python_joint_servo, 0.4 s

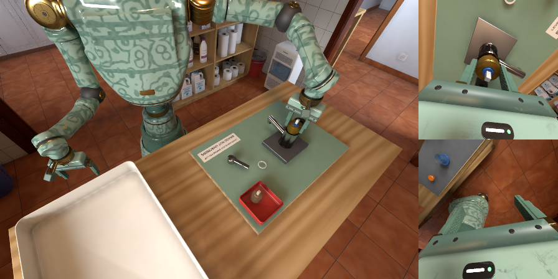R joints 5 -1 13 100 134 126 122, 362 -307 787, 0 0 -100, 0 -100 0, 110. L joints 62 82 -70 88 113 -92 -17, 394 549 979, 0 1 -100, -77 -64 0, 49. Torso joints 401. Base. Camera 828 131 1505, -62 12 -78, 17 99 3
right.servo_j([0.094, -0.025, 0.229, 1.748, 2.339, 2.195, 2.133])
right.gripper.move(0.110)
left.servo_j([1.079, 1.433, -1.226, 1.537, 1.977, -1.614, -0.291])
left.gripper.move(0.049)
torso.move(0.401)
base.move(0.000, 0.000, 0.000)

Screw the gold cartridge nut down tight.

right.servo_j([0.094, -0.024, 0.227, 1.749, 2.337, 2.199, 2.133])
left.servo_j([1.115, 1.435, -1.265, 1.530, 1.989, -1.616, -1.135])
left.gripper.move(0.039)
